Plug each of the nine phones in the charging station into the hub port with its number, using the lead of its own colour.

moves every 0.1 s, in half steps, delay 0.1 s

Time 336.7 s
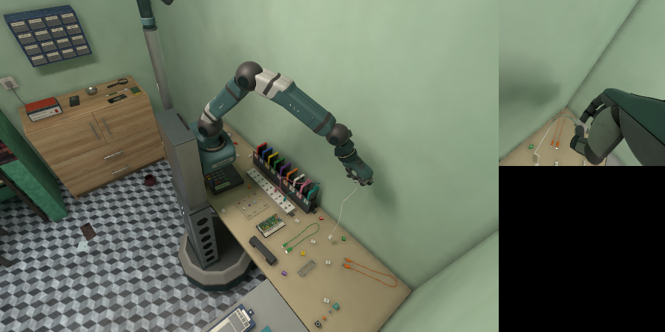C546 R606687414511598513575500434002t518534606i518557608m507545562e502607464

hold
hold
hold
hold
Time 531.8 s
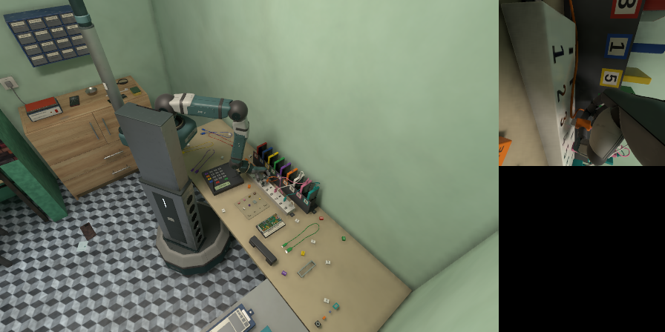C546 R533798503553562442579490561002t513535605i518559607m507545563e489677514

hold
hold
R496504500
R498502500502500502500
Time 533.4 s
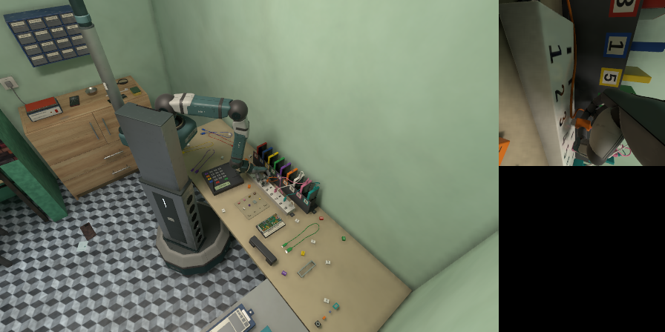C546 R533798503552563442579491561002t513535605i518559607m507545563e489676513

R500500500
R500498500502502502500
R502500502505502506500
R502500502504502504500t504513493i503487493m500500499
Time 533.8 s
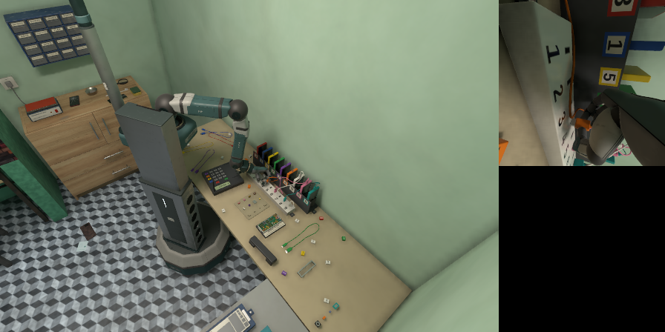C546 R533798503551564443579491560002t513535606i518559607m507545563e489676513

R500502502t504510495i502490495
R498504500502502502500t503508496i500492496
R496508500505502506500t504510495i498491495
R498508500500500502500t504512494i501488494
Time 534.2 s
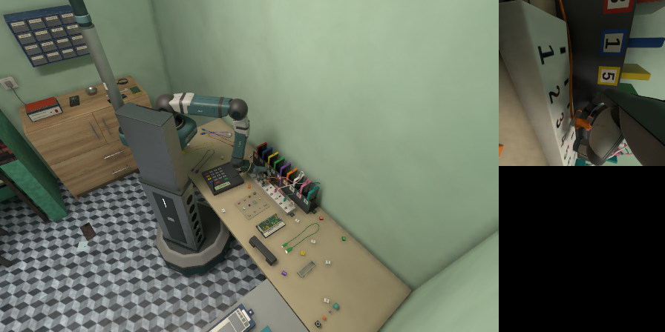C546 R534798503549566444580490559003t513534606i519559607m507545562e489674513

R496506500496498498500t504513493i502487492
R496508500t505515492i502485491
R496508500t505516491i502484490m500500501
hold
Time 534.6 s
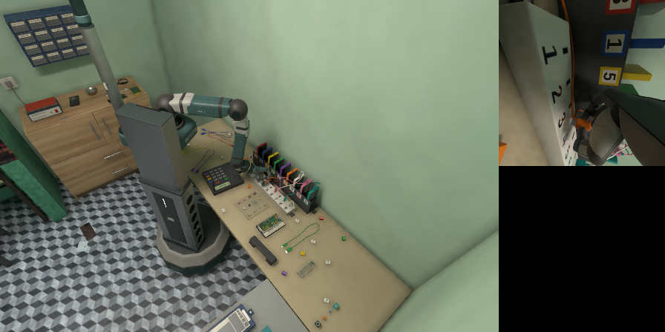C546 R534798503550565443580491560003t513535605i519560607m507545562e489675513

R496508500500500500500i502484490
hold
hold
R496506500
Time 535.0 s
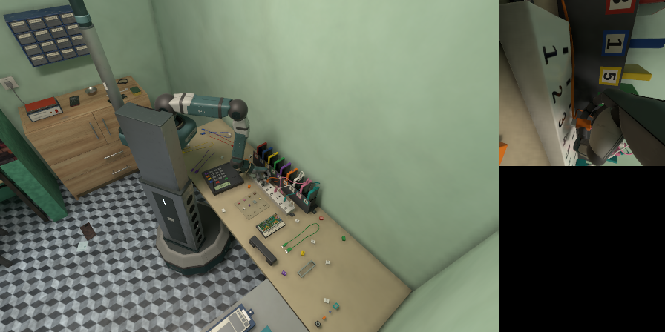C546 R533798503550565443580490559002t513535605i519560607m507545563e489675513

hold
R496506500496498498500
R494504501493496495500
R494504501491496495500
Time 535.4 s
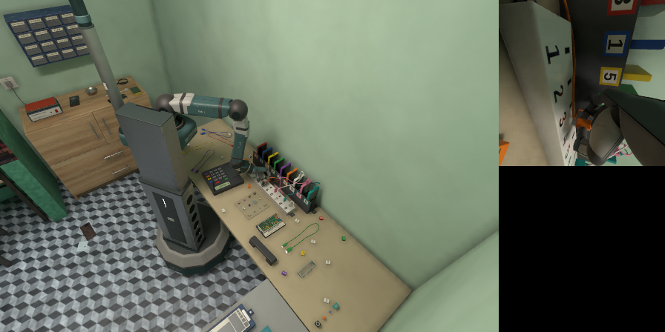C546 R533798503551564443579490560002t513535605i519560607m507545563e489676513

R494506501492496497500
R492506501500500502500
R492506499511506509500
R494506499517510512500
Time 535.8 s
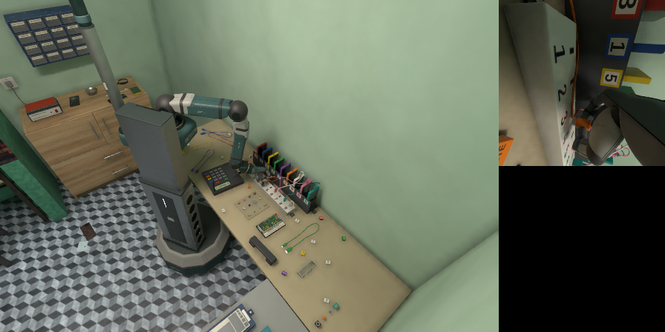C546 R533798503552562442579491561002t514535605i519560607m507545563e489677513

R492506501515510512500
R492508501502502504500
R492508503489494495500
R492508503487492493500
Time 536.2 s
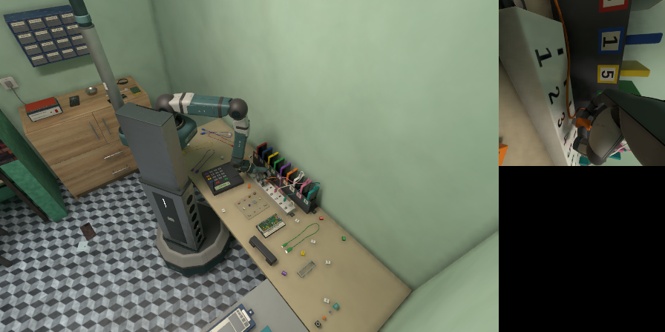C546 R533798503548568444581490558002t514535605i519560607m507545563e489674513

R492508503489494495500
hold
hold
R496508500500500500500
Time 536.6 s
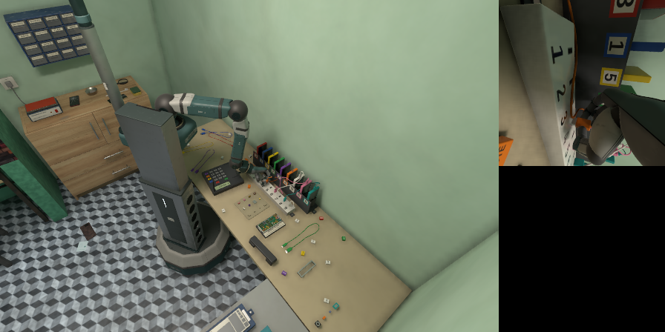C546 R533798503552563442579490561002t514535605i519560607m507545563e489676513

R498508498
R500508498507504507500
R500506498513508513500t505515493i503483490
R500506498502502504500
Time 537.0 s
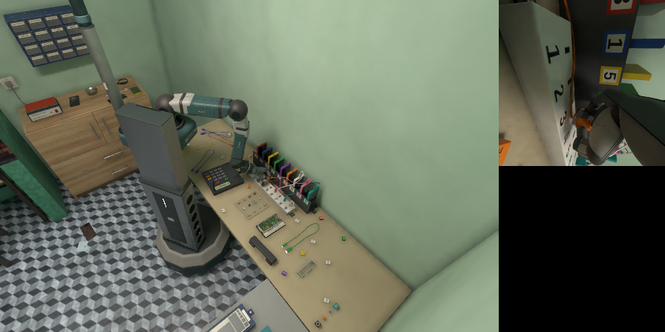C546 R533798503549566444580490559002t514535605i519560607m507545563e489676513

R498508498489494493500
R496508500485492492500
hold
R496508500504502504500
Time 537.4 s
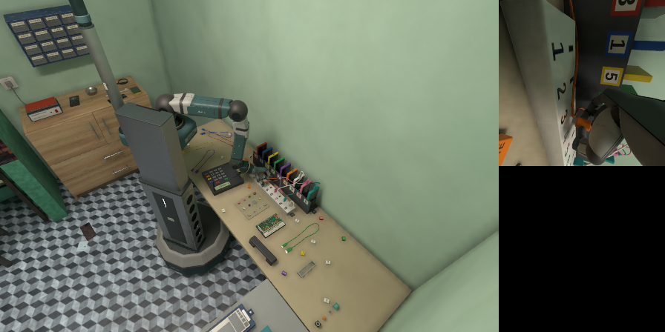C546 R533798503553562441579491561002t515535605i518560607m507545563e489676513

R496508502513506509500
R496510502504502504500
R494510503493496495500
hold
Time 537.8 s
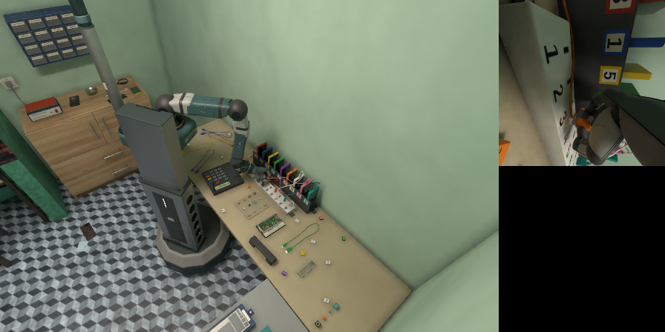C546 R533798503551565443580490560002t514535605i518560607m507545563e489675513

hold
hold
R498504500
R498502498
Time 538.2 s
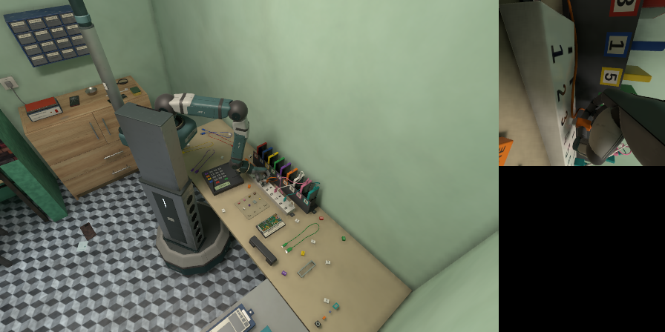C546 R533798503552563442579490560002t514535605i518560607m507545563e489677513

R498502498498500500500
R498502500
hold
hold
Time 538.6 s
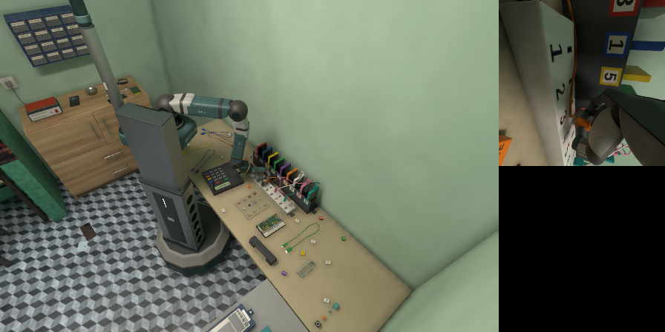C546 R533798503552563442579491561002t515535605i518560607m507545563e489676513

Rt503512494i502487492
Rt503509496i502489494
R498504500498500498500t503507497i502491495
R498504500496498498500t502506498i501492496
R498502502496498496500t502505499i501493497
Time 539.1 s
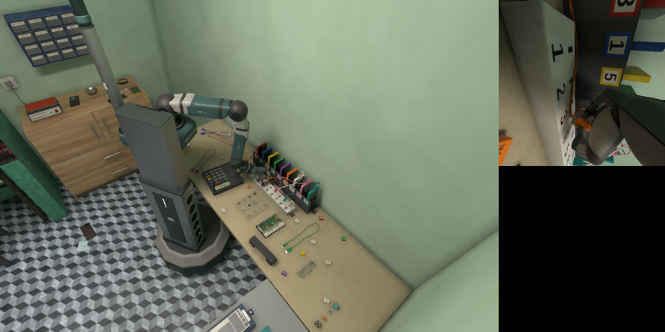C546 R533798503553562442579490561003t516535605i518560607m507545563e489676513

R498502502496498496500t501504499i501494497
R496504502496498496500
R496504502496498496500t501504499i501495498
R498502502496498498500t502503499
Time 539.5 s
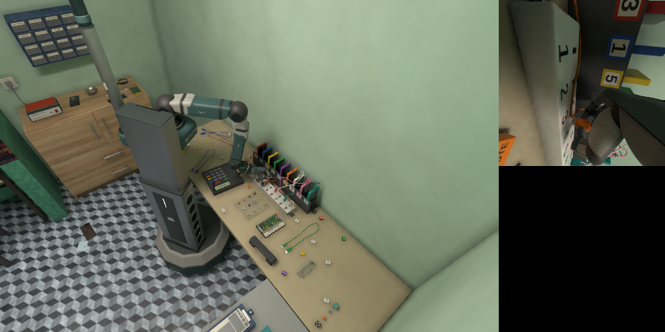C546 R533798503555559441577490563004t515534606i518560607m507545563e489678513

hold
hold
R500504498t501503499i501495498
hold
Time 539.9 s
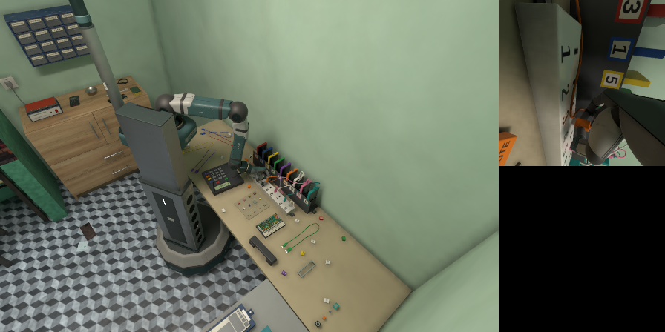C546 R533798503556558441577491563004t516534606i518560608m507545563e489678514

hold
Rm500500501
hold
Rt501505499i501494497m500499502
Rt502510496i502489494
Rt503516492i503484490
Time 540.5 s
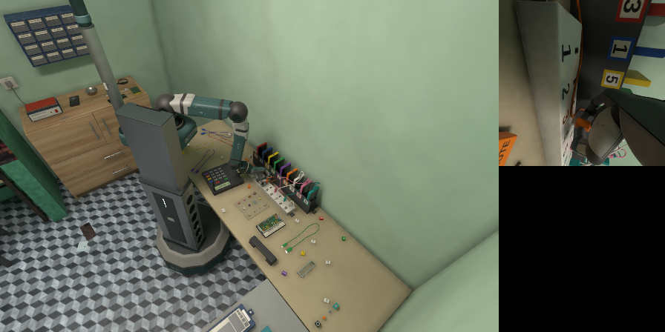C546 R533798503556558440577491563003t515534606i518560608m507544565e489678513

R500504500507504505500t503517491i504483489m500500499
R500504500513506511500
R498504500517508512500t503516492i503483490m500501498
R498504500520510514500
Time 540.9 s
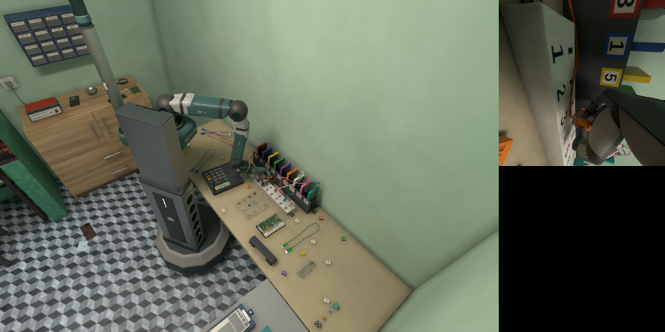C546 R533798503550566443580490559002t514535605i518560607m507545564e489675513

R498504500520512514500
R498504500515510512500
R496504500500500502500
R494504503485490490500
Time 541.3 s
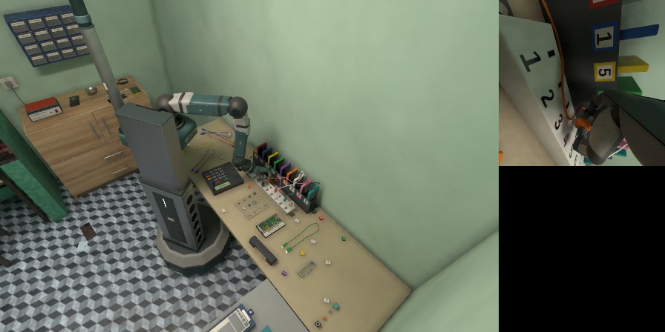C546 R533798503542574448584490553002t514535606i518559608m507545563e489671512

R494506503476486482500
R494506503472486481500
R496506502479488488500
R498504500488494497500
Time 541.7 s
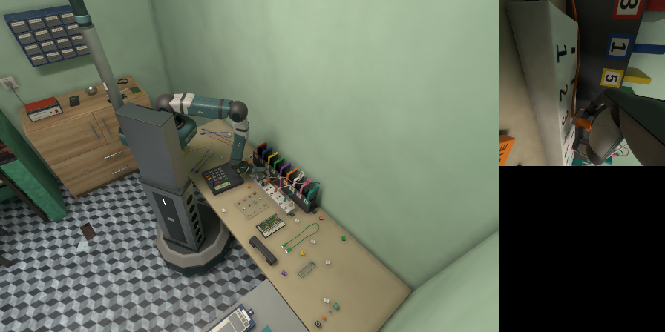C546 R533798503555559441577491563002t514535606i518560607m507545563e489677513

R498504500490496501500
R498504500492496501500
R498504500498498500500
R498506500504502500500
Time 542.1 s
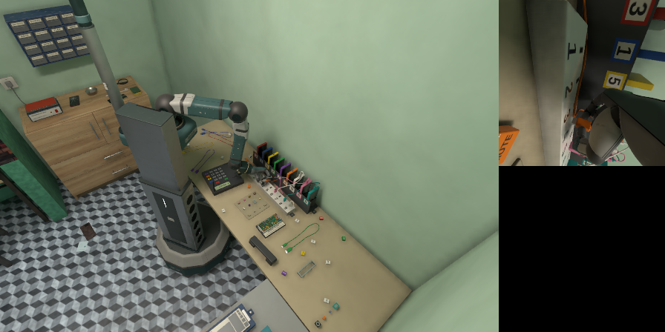C546 R533798503557555439575494565002t515535606i518560607m507545563e489679514

R498504500506504499500
R498504500506504499500
R498504500504502500500
hold
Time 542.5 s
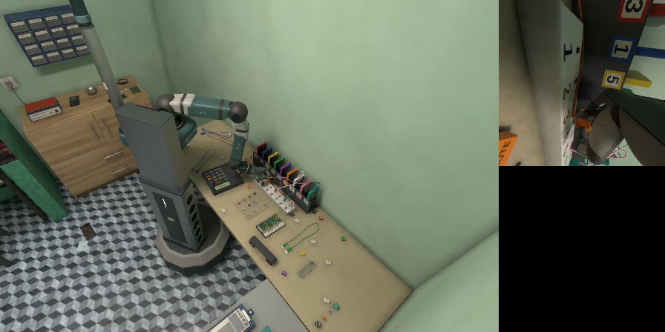C546 R533798503556557440577491563002t514535606i518560607m507545563e489679514

hold
R498502500
R500500500
hold
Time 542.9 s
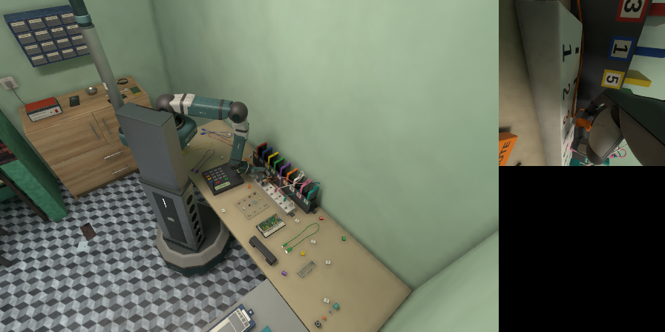C546 R533798503556558440577491563002t514535606i518560607m507545563e489679513

R500500502
R502502502
R502504502502500502500
hold
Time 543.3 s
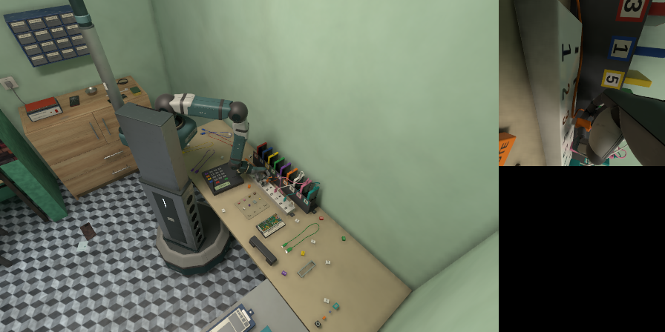C546 R533798503556558441577491563002t514535606i518559607m507545563e489679514

R500506500502502502500
R500506500502502502500
R498506500502502504500
R498508500
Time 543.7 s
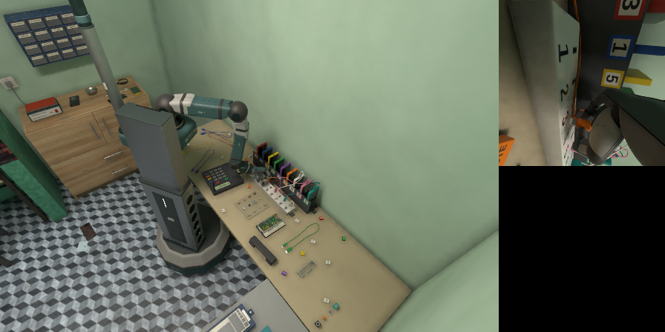C546 R533798503554560441578491562002t513535606i518559607m507545563e489678514

hold
R498508500500500500500
hold
hold
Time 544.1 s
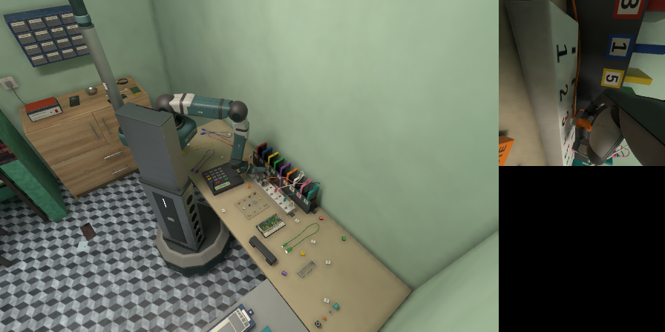C546 R533798503554561441578491562002t513535606i518559607m507545563e489678513

R498504498504502500500
R500500496508506499500
R501500494510506499500
R503500494508506499500
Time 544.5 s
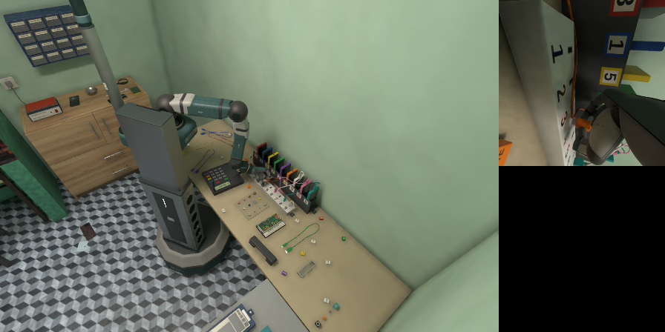C546 R533798503553563443579488560002t514535606i518559607m507545563e489677513

R503502494506504499500
hold
R500504500
hold
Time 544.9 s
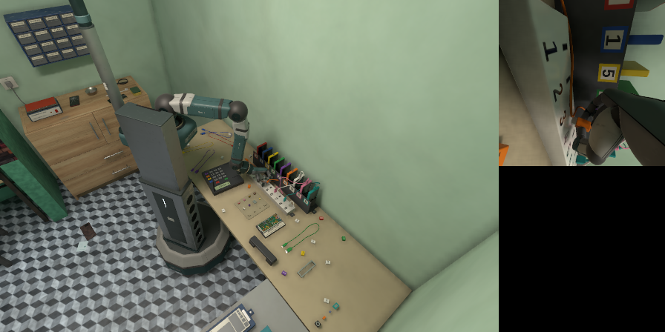C546 R534798502551565444581486557002t514535606i518559607m507545563e489677512

R498504500
R498504502
hold
R498504502
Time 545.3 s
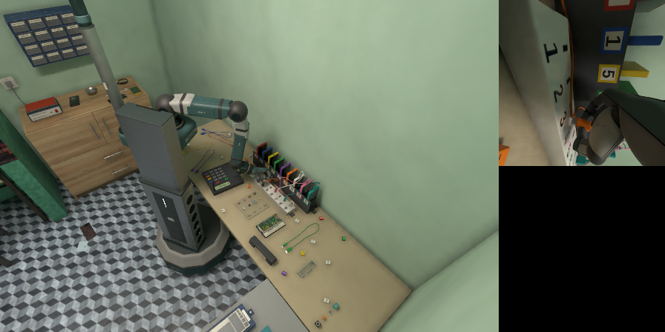C546 R533798502552565444581485557002t513535606i518559607m507545563e489677512

hold
R496506502
hold
hold
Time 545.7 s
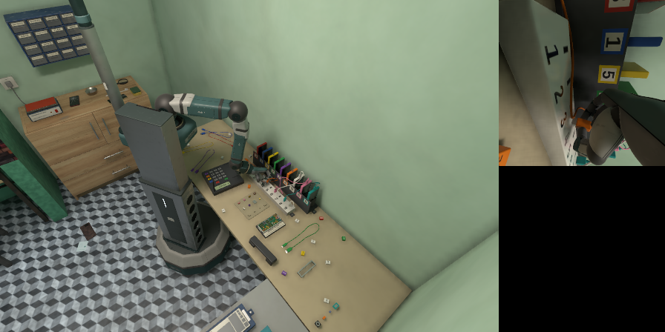C546 R533798503552565444581485557002t513535606i518559607m507545563e489677513

R498508500
hold
hold
R498502500494498499500
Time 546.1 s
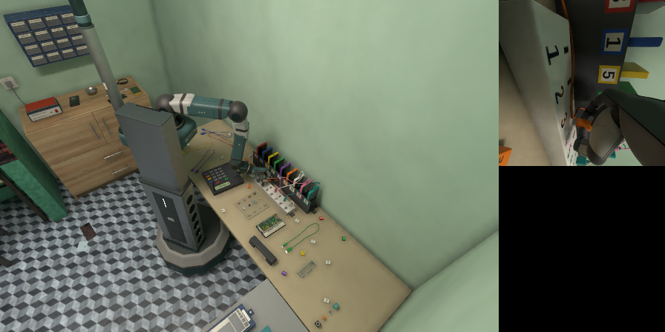C546 R533798503552565444581485557002t513535606i518559607m507545563e489677513

R498500500492496499500t506516491
R498500500494496499500
hold
hold
